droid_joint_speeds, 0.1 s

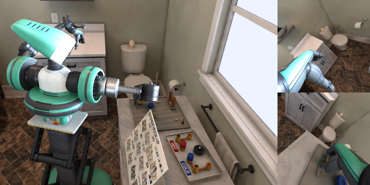R joints 72 82 -98 107 68 -26 14, 451 -350 847, 0 -1 -100, 94 35 0, 0, tips 15 37 123, 17 54 124, 7 44 66, -9 40 58, -21 41 53. L joints 94 31 -55 104 62 -108 58, 490 83 1237, 0 0 -100, -100 0 0, 96, tips 15 12 123, 21 -106 124, 4 -106 125, -13 -107 122, -28 -104 102. Torso joints 308. Base. Camera -918 -646 1884, 81 16 -56, 22 -97 4

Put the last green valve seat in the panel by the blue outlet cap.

[0.04, 0.76, 0.16, 0.71, -0.65, -0.36, 1.12, 1.00, 0.000, 0.000, 0.000, 0.000, 0.000, 0.000, 0.000, 0.011, 0.000, -0.009, 0.007, -0.014, 0.000, 0.000, 0.000, 0.00, 0.00, 0.00, -0.01, 0.00, 0.01, -0.01, 0.00, 0.000, 0.000, 0.000, 0.000, 0.000, 0.000, 0.000, 0.000, 0.000, 0.000, 0.000, 0.000, 0.000, 0.000, 0.000, 0.000, 0.000, 0.000, 0.00]
